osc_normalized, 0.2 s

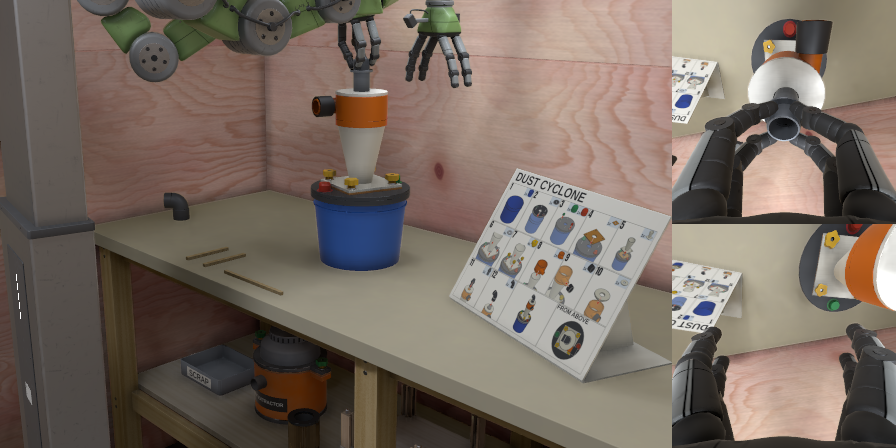R 698 -135 437, 2 1 -100, -3 100 1, 126, tips 18 -75 147, 18 74 146, -18 73 147, -18 -74 147. L 606 24 467, 14 -5 -99, 8 100 -4, 11, tips 19 13 146, 18 -14 146, -18 -14 146, -18 13 145. Base. Camera -430 -1506 594, 52 81 -27, 84 -53 0

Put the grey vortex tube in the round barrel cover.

[0.000, 0.000, 0.000, 0.000, 0.000, 0.000, -1.00, 0.000, 0.000, 0.000, 0.000, 0.000, 0.000, 0.000, 0.000, 0.000, 0.000, 0.000, 0.000, 0.000, 0.002, -0.094, 0.000, 0.000, 0.000, 1.00, 0.000, 0.000, 0.000, 0.000, 0.000, 0.000, 0.000, 0.000, 0.000, 0.000, 0.000, 0.000, 0.000, 0.000, 0.000]
